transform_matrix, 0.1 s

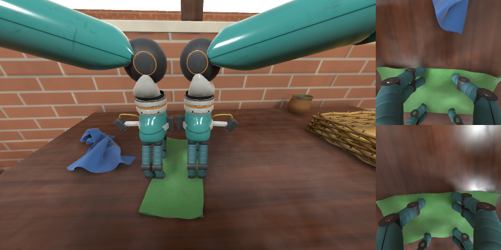R 439 -22 18, -1 0 -100, -100 4 1, 50, tips 0 -34 145, 12 33 147, -12 34 147. L 438 72 17, 0 0 -100, 100 -3 0, 50, tips 0 34 146, 12 -32 147, -12 -33 146. Base. Head 0 29. Camera 198 0 260, 88 0 -48, 0 -100 0
right matrix: -0.041 -0.999 -0.014 0.439 -0.999 0.041 0.003 -0.022 -0.003 0.014 -1.000 0.018; gripper: 0.050; thumb: 0.000 -0.034 0.145; index: 0.012 0.033 0.147; middle: -0.012 0.034 0.147
left matrix: 0.031 1.000 0.004 0.438 1.000 -0.031 0.002 0.072 0.002 0.004 -1.000 0.017; gripper: 0.050; thumb: 0.000 0.034 0.146; index: 0.012 -0.032 0.147; middle: -0.012 -0.033 0.146
base: 0.000 0.000 0.000
head: 0.000 0.501

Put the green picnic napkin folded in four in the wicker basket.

right matrix: -0.041 -0.999 -0.016 0.438 -0.999 0.041 0.003 -0.022 -0.003 0.016 -1.000 0.014; thumb: 0.000 -0.033 0.145; middle: -0.012 0.033 0.147
left matrix: 0.031 1.000 -0.001 0.438 1.000 -0.031 0.002 0.072 0.002 -0.001 -1.000 0.013; gripper: 0.051; middle: -0.012 -0.032 0.146
